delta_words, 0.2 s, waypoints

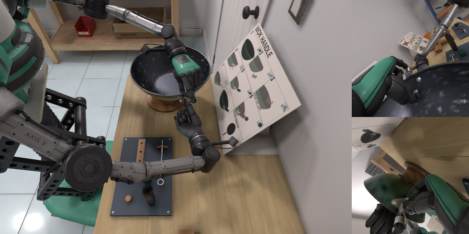R 32 536 493, -28 -55 79, -19 83 52, 0, tips 14 36 125, 16 56 125, 7 44 74, -10 41 66, -22 40 59. L 33 502 489, 19 87 -47, -32 50 80, 44, tips 15 -9 124, 15 -92 125, 6 -45 63, -10 -43 56, -22 -42 51. Base. Camera 646, -1 78 62, 100 1 0

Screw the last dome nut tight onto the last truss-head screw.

R right 0 open 6t502495499i499506501m500500500r500500499l500500500 L down 1 near 1 tipaway 0 close 15t502482499i501514501m500501500r500500500l501501500 B500500500
